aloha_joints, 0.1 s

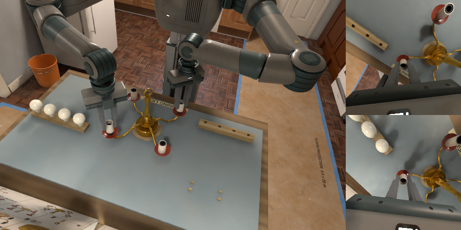R joints 84 25 -89 90 -96 88 21, 647 -101 104, 0 0 -100, -69 72 0, 27. L joints 84 33 -94 129 -99 88 -40, 444 108 104, 0 0 -100, 69 -72 0, 26. Torso joints 791. Base. Camera 1111 212 757, -67 -13 -73, -30 95 10
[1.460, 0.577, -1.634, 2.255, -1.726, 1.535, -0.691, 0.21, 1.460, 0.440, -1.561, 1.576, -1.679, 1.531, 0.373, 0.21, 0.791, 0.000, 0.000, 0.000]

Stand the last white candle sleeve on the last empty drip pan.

[1.445, 0.577, -1.650, 2.250, -1.752, 1.523, -0.693, 0.16, 1.444, 0.440, -1.567, 1.571, -1.693, 1.517, 0.370, 0.16, 0.791, 0.000, 0.000, 0.000]
